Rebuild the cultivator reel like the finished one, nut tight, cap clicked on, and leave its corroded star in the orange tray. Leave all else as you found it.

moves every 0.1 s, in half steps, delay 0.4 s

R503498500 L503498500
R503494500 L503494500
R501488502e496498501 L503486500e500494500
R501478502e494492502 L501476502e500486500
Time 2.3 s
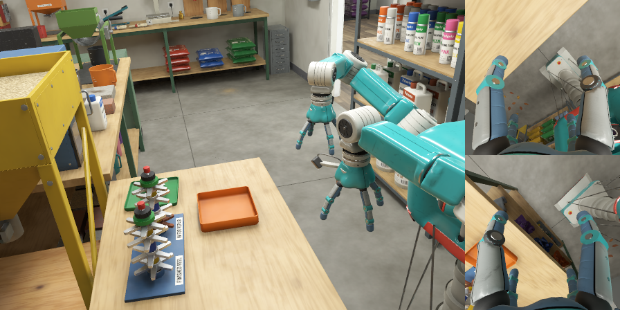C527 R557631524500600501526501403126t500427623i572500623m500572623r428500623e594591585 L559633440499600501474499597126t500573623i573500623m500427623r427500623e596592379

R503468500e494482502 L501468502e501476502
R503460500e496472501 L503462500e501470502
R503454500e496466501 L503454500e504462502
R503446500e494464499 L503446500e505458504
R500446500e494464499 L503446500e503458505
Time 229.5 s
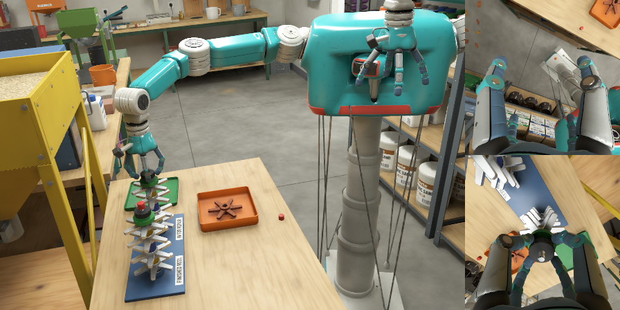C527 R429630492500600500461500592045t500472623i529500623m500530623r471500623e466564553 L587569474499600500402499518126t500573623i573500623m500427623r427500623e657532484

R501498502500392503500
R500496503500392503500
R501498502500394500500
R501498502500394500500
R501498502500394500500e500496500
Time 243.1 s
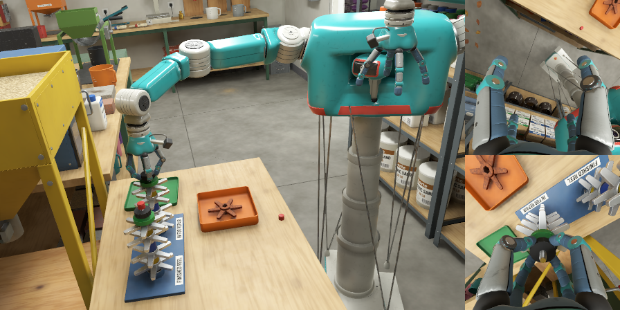C527 R430631492500600501403501474032t500478622i523500622m500524623r477500623e466565553 L587569474499600500402499518126t500573623i573500623m500427623r427500623e657532484

R496496501500612500500m501476488
R496496501500612500500m501476488
R496496501500612500500m501476488
R497496502500606500500i479500490m501476488
R497496502498588501500m502475488e498492501 Le500500500
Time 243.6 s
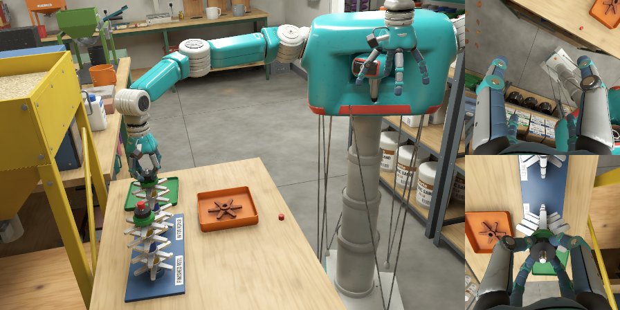C527 R430631492500600501421500561032t500478622i522500622m500524623r477500623e466565553 L587569474499600500402499518126t500573623i573500623m500427623r427500623e657532484

R497496502500566500500m502475488
R497496502500536500500m502475488
Rm502475488
Rm502475487
Rm502475487
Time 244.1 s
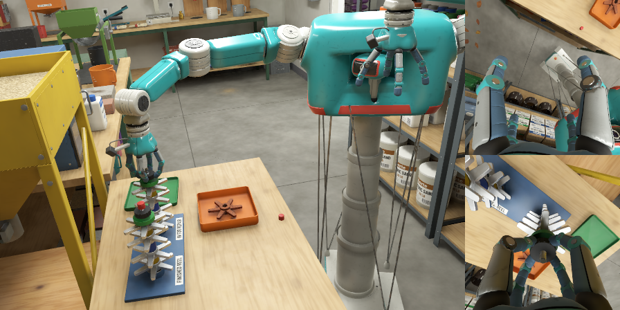C527 R429631491500600500511500599032t500478622i522500622m500524623r477500623e466564553 L587569474499600500402499518126t500573623i573500623m500427623r427500623e657532484

Rt500512494i484500493m501481491r520500491
R498496501498496501500t500504499i494500498m501493498r507500498
R498496501498492501500t500499500i501500500m500501500r499500500
R500496503500486500500t500498500i502500500m500502500r498500500
R500498503500476500500t500497500i503500500m500503500r498500500
R500498503501444502500t500496500i504500500m500503500r497500500
R500496503500412503500i503500500
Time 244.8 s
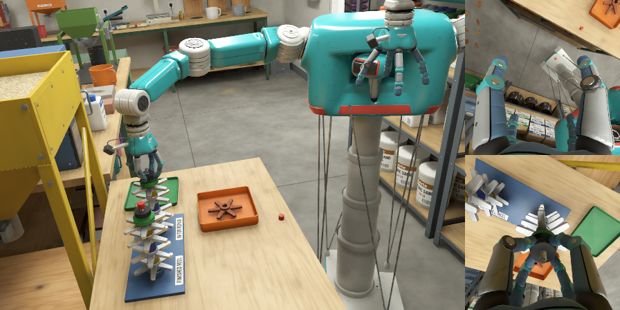C527 R429631491500600500520500598033t500478622i523500622m500525623r476500623e466564553 L587569474499600500402499518126t500573623i573500623m500427623r427500623e657532484

R501498502500396500500
R501498502500394500500t500498500i502500500
R501498502500394500500t500498500
R500496503498394501500r499500499e498496501
R501496502498392501500i501500501
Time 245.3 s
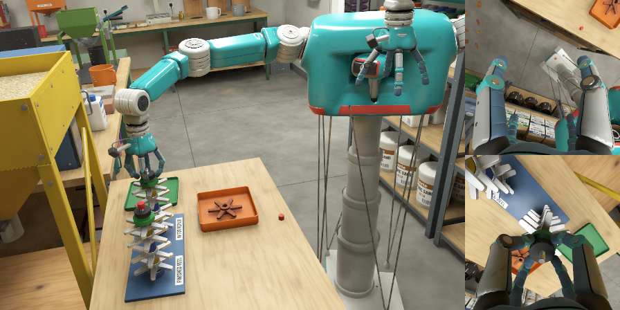C527 R429631492500600500479500598042t500473623i527500623m500529623r472500624e466564553 L587569474499600500402499518126t500573623i573500623m500427623r427500623e657532484

R501496502500394503500r499500500
R501500502501394502500
R500498503500394500500
R500496503500392500500
R500496503498392501500
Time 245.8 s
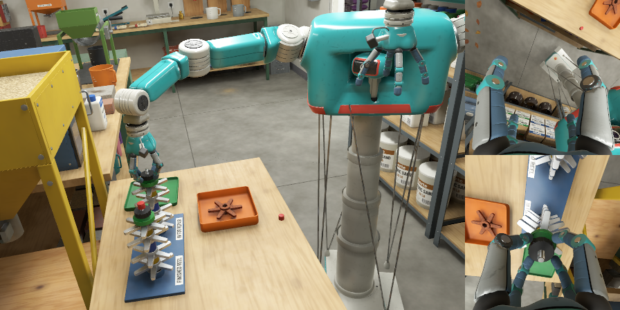C527 R429631492500600500411500545045t500471623i529500623m500529624r471500623e466565553 L587569474499600500402499518126t500573623i573500623m500427623r427500623e657531484

R501498502498394501500e500496497 Le501500502
R501498502501394502500
R500496500501392502500
R501496502500392500500
R500498503498394501500
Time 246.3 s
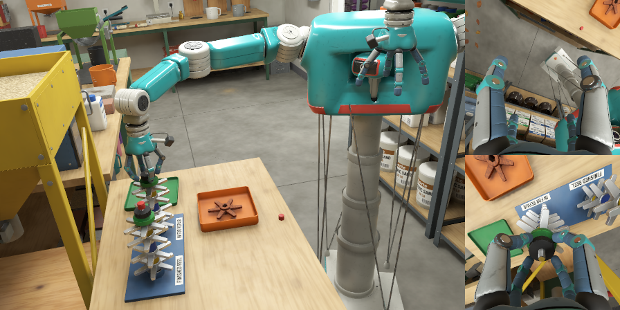C527 R429631492500600500419500442045t500471623i529500623m500529624r470500623e465566554 L587569474499600500402499518126t500573623i573500623m500427623r427500623e657531484

R500498503498394501500
R501496502498394501500
R501496502501392502500e499496496
R500496503501392502500
R500496500498392501500
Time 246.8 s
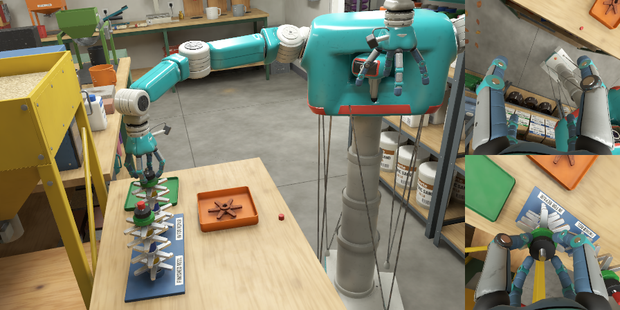C527 R429631492500600500504500400045t500471623i529500623m500529624r470500623e465566554 L587569474499600500402499518126t500573623i573500623m500427623r427500623e657531484

R500498503498394501500
R501498502498394501500
R501498502501394502500
R501498502501394502500
R501498502500394500500e500496497
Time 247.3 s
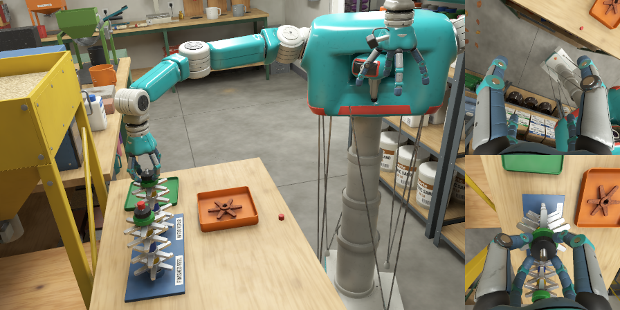C527 R429631491500600500586500449045t500471623i529500623m500529624r470500623e465566554 L587569474499600500402499518126t500573623i573500623m500427623r427500623e657531484

R500498503498396501500
R500494503498414501500
R501496502500436500500
R501498502500464500500
hold
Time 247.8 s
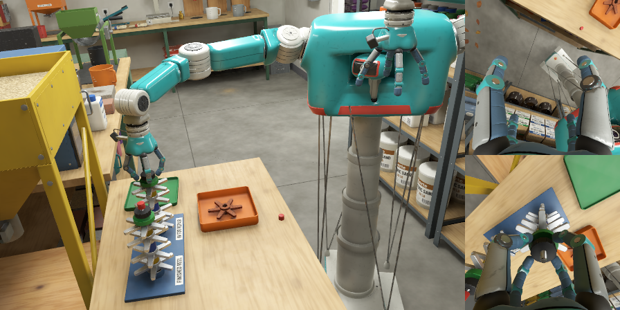C527 R429632491500600500590499543045t500471623i529500623m500529624r470500623e466567553 L587569474499600500402499518126t500573623i573500623m500427623r427500623e657532484

hold
hold
hold
R500496500500504500500t500503501i495500500m500495500r505500500
R500496500500508500500t500504501i494500500m500494500
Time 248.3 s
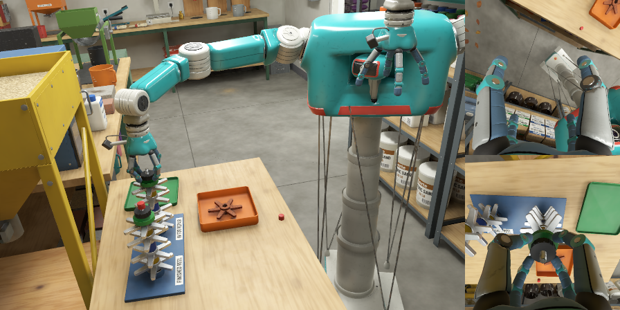C527 R429631492500600500559500581045t500471623i529500623m500529624r470500623e465567554 L587569474499600500402499518126t500573623i573500623m500427623r427500623e657532484

R501498502500510500500t500505500i494500500m500494500r506500500
R500498503500510500500t500506500i494500500m500499500r506500500
R500498503500510500500t500506500i494500500r506500500
R501498502500514500500t500506499i494500499m500500499r501500499
R501498502500530500500t500503499i494500498m500493498r506500498
R501498502500550500500t500509496i485500493m500484494r515500494
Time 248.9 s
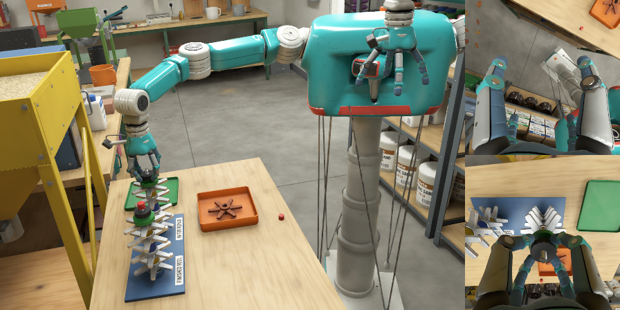C527 R429631491500600500563500578037t500475624i524500624m500525624r475500623e466567553 L587569474499600500402499518126t500573623i573500623m500427623r427500623e657532484

R501498502500576500500t500512494i480500490m500479491r521500491
R501496502500598500500t500512494m500481492
R500496500499608498500r519500491e500494500
R500496500499612498500t500512494i479500490m500480491r520500491
R502496499500612500500
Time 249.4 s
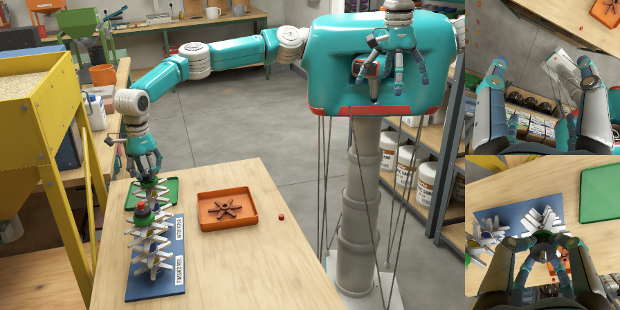C527 R429631492500600500580500561032t500479624i522500624m500524623r477500623e465567554 L587569474499600500402499518126t500573623i573500623m500427623r427500623e657532484

R502496499500610500500t500514493i477500488m500478490r522500489
R500496497499610498500t500516492i475500486m500476488r524500487
R500496497499610498500i474500485m500475487r525500486
R500496497500612500500r525500487e502494499
R499496496500610500500
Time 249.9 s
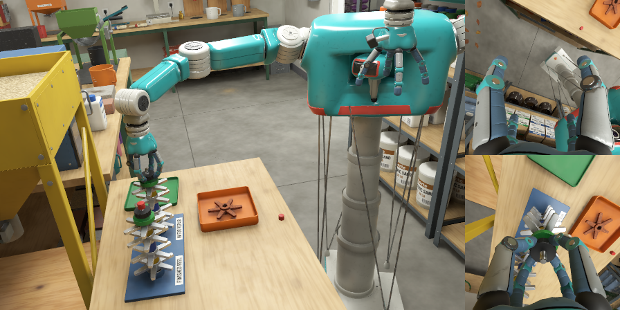C527 R429631492500600500595500468031t500480623i522500624m500524623r478500623e465567554 L587569474499600500402499518126t500573623i573500623m500427623r427500623e657532484

R498496497499610498500
R498496497497612500500
R498496497498612501500
R498496497500610500500e501494494
R496496498500610500500
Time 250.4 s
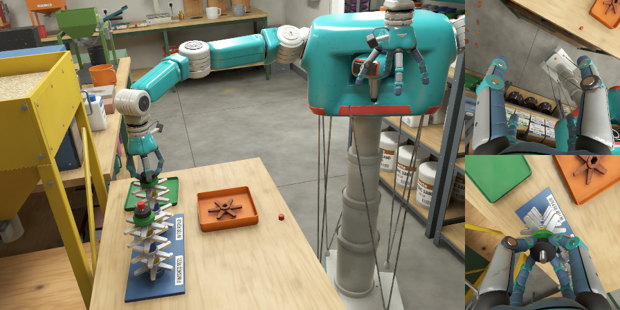C527 R429632492500600501523501403030t500480623i522500623m500523623r478500623e466566554 L587569474499600500402499518126t500573623i573500623m500427623r427500623e657532484

R496496498498612501500
R496496498497612500500
R494496499499612498500
R494496499500612500500
R494496499500612500500e500492497
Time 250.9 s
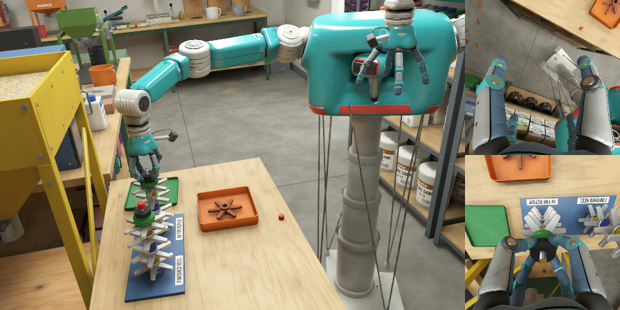C527 R430632492500600501429501430030t500480623i521500623m500523623r478500623e466566553 L587568474499600500402499518126t500573623i573500623m500427623r427500623e657531484

R496496501498610501500
R496496501500610500500
R496496501500612500500
R497496502500612500500
R497496502498610501500
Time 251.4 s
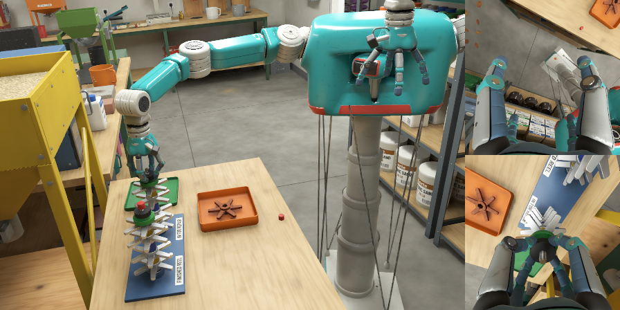C527 R430632492501600501403500525030t500480623i521500623m500523623r478500623e466565553 L587569474499600500402499518126t500573623i573500623m500427623r427500623e657531484

R497496502500606500500
R497496502500590500500e499494498
R498496504500566500500t500517491m501476488
R500496503500536500500
hold
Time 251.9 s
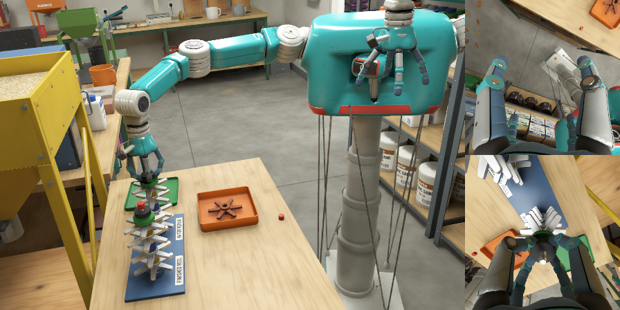C527 R429632491500600500471500596030t500480623i521500623m500523623r478500623e466565553 L587569474499600500402499518126t500573623i573500623m500427623r427500623e657531484

hold
R500496503498496501500t500513494i480500490m501481492r519500491
R500496503498492501500t500504498i493500497m500493498r507500498
R500496503500486500500t500499500i501500500m500501500r499500500
R500496503500478500500t500498500i502500500m500502500r498500500
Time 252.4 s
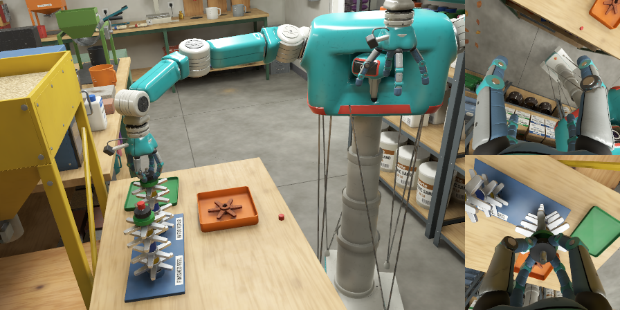C527 R429632491500600500521499598030t500480623i521500623m500523623r478500623e466565553 L587569474499600500402499518126t500573623i573500623m500427623r427500623e657531484

R500496503500450500500t500497500i503500500m500503500r497500500
R500498503500422500500t500496500i504500500m500504500r497500500
R501498502498408501500t500493500i506500500m500505500r495500500
R501498502498406501500t500495500m500502500r496500499
R501496502498406501500r498500499e500496497 Le500502500
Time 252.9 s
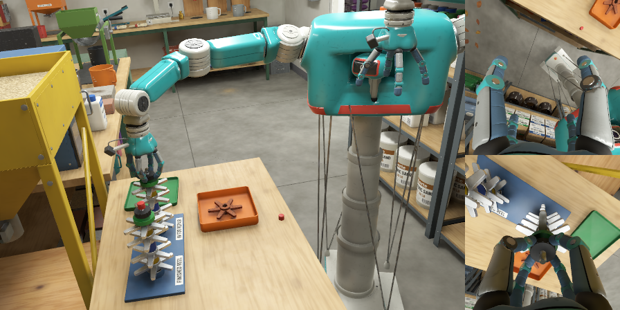C527 R429632491500600500511500599034t500478623i523500624m500525623r475500624e466565553 L587569474499600500402499518126t500573623i573500623m500427623r427500623e657531484

R501498502501406502500
R500496500500406503500
R501498502500406500500
R500498503500406500500
R501496502500406500500
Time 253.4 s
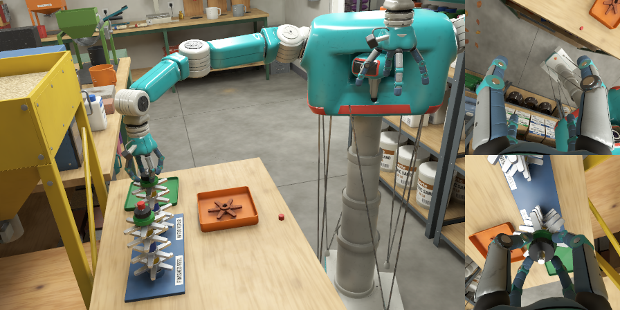C527 R429632492500600500436500577045t500471623i529500624m500530623r470500623e466565553 L587569474499600500402499518126t500573623i573500623m500427623r427500623e657531484

R501496502500406500500
R501498502498410501500
R500498503498422501500e498494501
R500496503501438502500
R501496502500466500500
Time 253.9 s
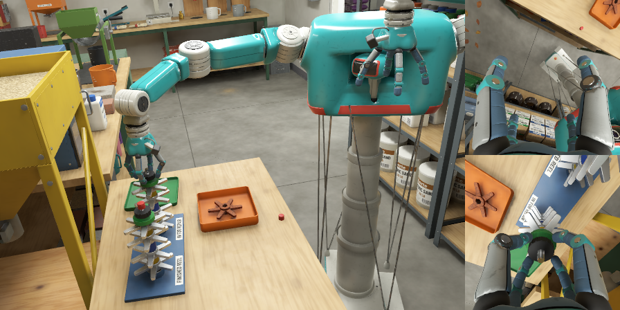C527 R429632491500600500400500500045t500471623i529500624m500529623r470500623e466566553 L587569474499600500402499518126t500573623i573500623m500427623r427500623e657531484

R501498502500488500500
hold
hold
hold
hold
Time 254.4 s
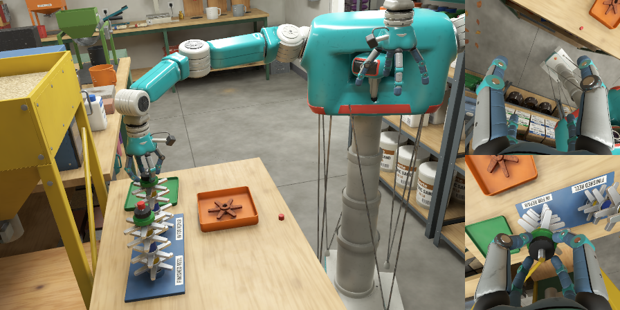C527 R429632492500600500418500443045t500471623i529500624m500529623r470500623e466565553 L587569474499600500402499518126t500573623i573500623m500427623r427500623e657531484

R501498502500504500500t500505500i494500500m500494500r504500500
R501498502500508500500
R501498502500510500500t500505500i494500500m500494500r504500500
R501496502500510500500t500505500i494500500m500494500r504500500
R500496500500510500500t500500499i494500500m500494500r504500501
R498498501500514500500t500499499i499500499m500499499r504500500
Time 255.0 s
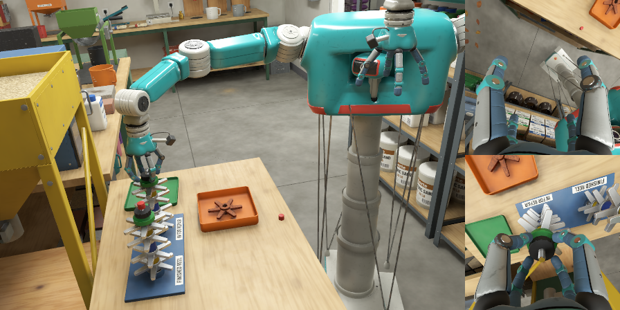C527 R429632492500600500419500442043t500472623i528500624m500528623r471500623e466565553 L587569474499600500402499518126t500573623i573500623m500427623r427500623e657531484

R498498501500530500500r505500500
R500498503500550500500t500506499i491500497m500492497r506500498
R501498502499574498500t500513496i481500492m500483493r514500494
R501498502499592498500t500515495i478500491m500481492r517500492
R501498502500598500500r517500492
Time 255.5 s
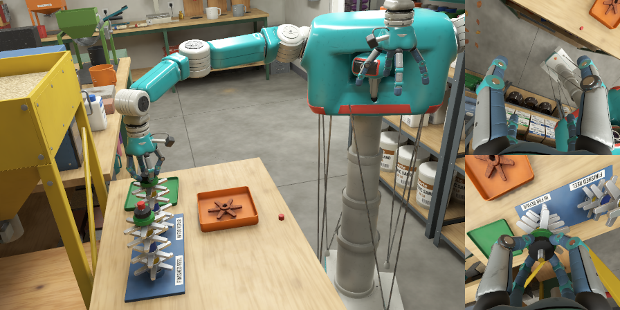C527 R429632491500600501413500451034t500474623i523500624m500522624r476500624e466565553 L587569474499600500402499518126t500573623i573500623m500427623r427500623e657531484

R501496502500600500500
R500496500499600498500e499494498
R502498499499602498500
R502496499500602500500t500514494i479500490m500481491r518500491
R502496499500602500500t500516493i477500488m500479489r521500489
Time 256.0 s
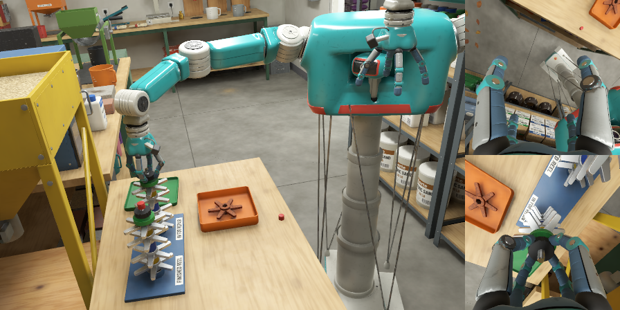C527 R429632492500600500402500518031t500476623i522500624m500520623r477500623e466566553 L587569474499600500402499518126t500573623i573500623m500427623r427500623e657531484

R500498497500600500500t500517492i475500487m500476488r523500488
R500496497499598498500t500518492i474500486m500475487r524500487
R500496497499584498500
R499496496500562500500e499494496
R499496496498534501500
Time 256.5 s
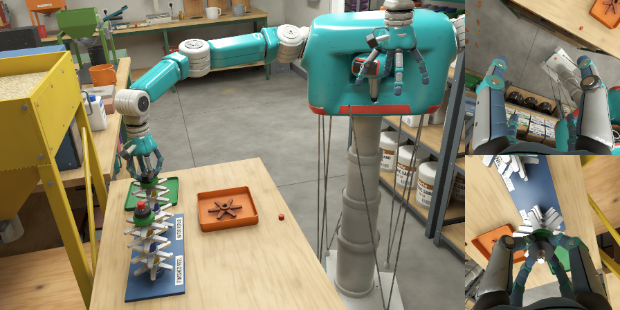C527 R429632492500600500456500590031t500476623i522500624m500520623r477500623e466565553 L587569474499600500402499518126t500573623i573500623m500427623r427500623e657531484

R498496497498512501500
hold
hold
R498496497498498501500t500509496i486500494m500487494r513500494
R498496497497492500500t500499500i499500500m500499500r501500500
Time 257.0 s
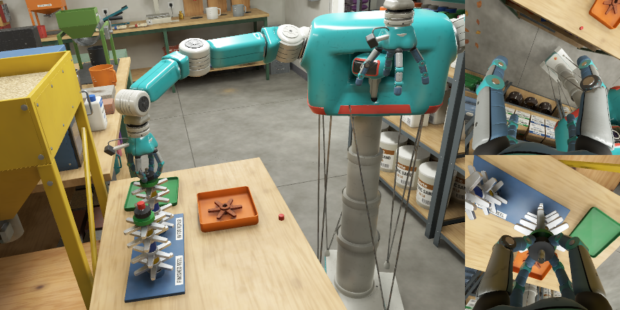C527 R429632492500600501520499598031t500477623i522500623m500521623r477500623e466564553 L587569474499600500402499518126t500573623i573500623m500427623r427500623e657531484

R498496497499486498500t500498500i501500500m500501500r499500500
R498498497500476500500t500497500i503500500m500502500r498500500
R500498497498444501500t500497500i504500500m500503500r497500500
R500498500498412501500t500496500i507500499m500506499r495500499
R500496503500396503500m500506499
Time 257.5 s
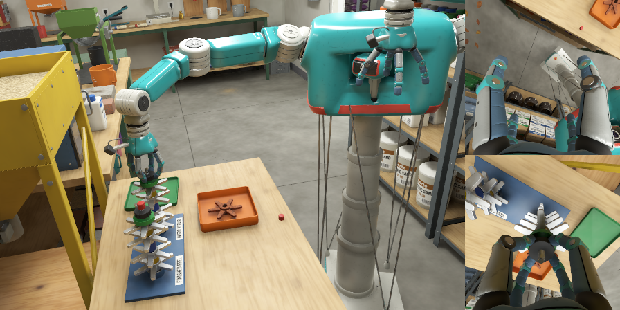C527 R429632492500600500517500599033t500475623i522500624m500522624r476500624e466564553 L587569474499600500402499518126t500573623i573500623m500427623r427500623e657531484

R501498502500394503500r498500500
R500498503500394500500i501500500m500502500r499500500e499496498
R501498502500394500500
R500494500498394501500m500499500
R500496503500392500500
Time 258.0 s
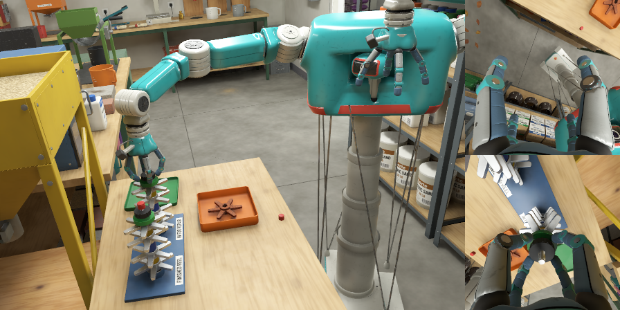C527 R429632492500600500451500587045t500471623i529500623m500529623r471500623e466565553 L587569474499600500402499518126t500573623i573500623m500427623r427500623e657531484

R500498503501392502500
R501498502500394503500
R501498502498394501500
R500498503500394500500
R501496502501394502500e499496496
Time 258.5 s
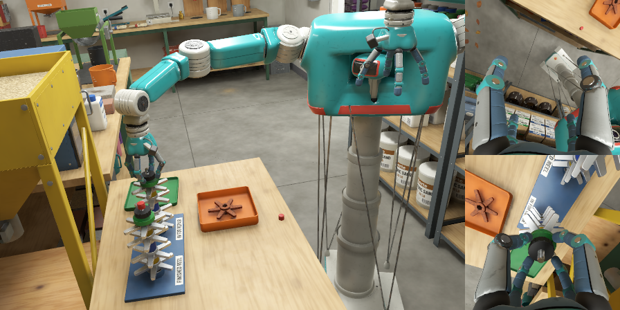C527 R429632492500600500400500507046t500470623i529500623m500530623r470500623e466565553 L587569474499600500402499518126t500573623i573500623m500427623r427500623e657531484

R501496502501392502500
R501496502500392500500
R501498502500394500500
R500498503498394501500
R500498503498392501500
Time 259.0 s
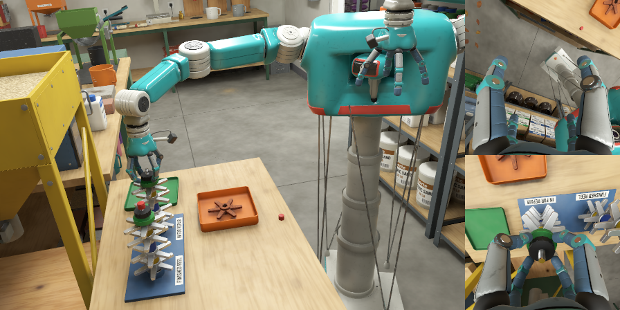C527 R429632491500600500439500421046t500470623i529500623m500530623r470500623e466566553 L587569474499600500402499518126t500573623i573500623m500427623r427500623e657532484

R500496503498392501500
R501496502501394502500e500496497
R501498502501394502500
R500496500498392501500
R501498502498392501500
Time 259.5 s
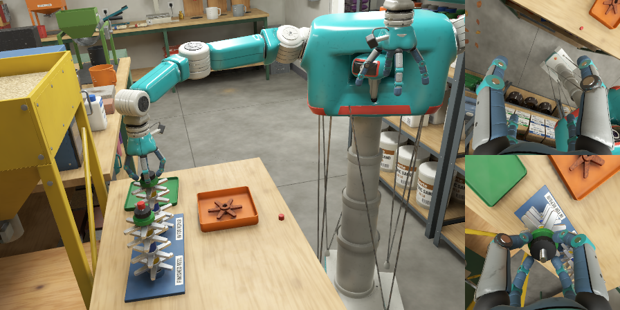C527 R429632492500600500533500406046t500470623i529500623m500530623r470500623e465567554 L587569474499600500402499518126t500573623i573500623m500427623r427500623e657532484

R500498503501394502500
R500498503501394502500
R501496502498394501500e498494501
R501496502498392501500
R498496501498396501500
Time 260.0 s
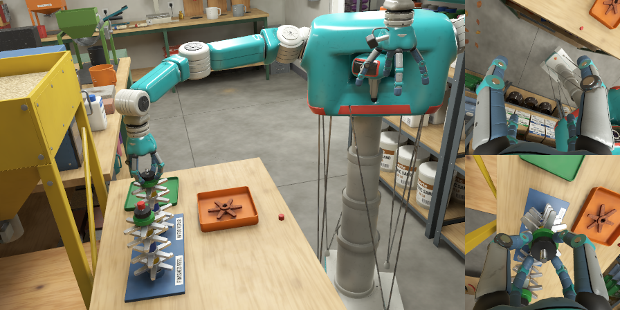C527 R429632492500600500597500476046t500470623i529500623m500530623r470500623e465567554 L587569474499600500402499518126t500573623i573500623m500427623r427500623e657531484

R501500502500414500500
R501498502501436502500
R501496502501464502500
hold
hold
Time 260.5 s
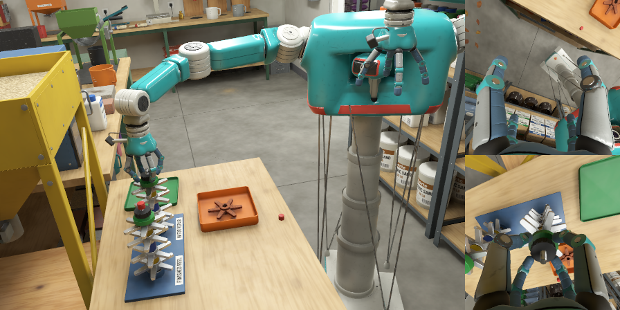C527 R429632492500600500575500566046t500470623i529500623m500530623r470500623e465567554 L587569474499600500402499518126t500573623i573500623m500427623r427500623e657531484

hold
Rt500505500i495500500m500495500r505500500
hold
Rt500505500i495500500m500495500
Rt500505500i495500500m500495500r505500500
Rt500505500i495500500m500500499r505500500
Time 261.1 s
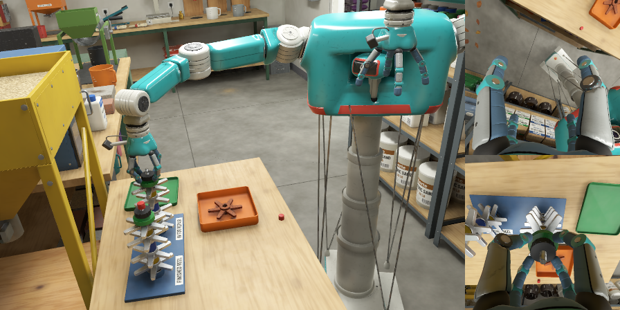C527 R429632491500600500559500581045t500470623i529500623m500529623r471500623e466567554 L587569474499600500402499518126t500573623i573500623m500427623r427500623e657531484

Rt500505500i499500500m500501500r505500500
Rt500505498i492500497m500491497r507500497
Rt500513493i479500489m500476490r520500490
Rt500521487i468500480m500466481r531500481
Rt500523486i466500478m500465478r533500478
R500496503500512500500i467500479m500466479r532500479
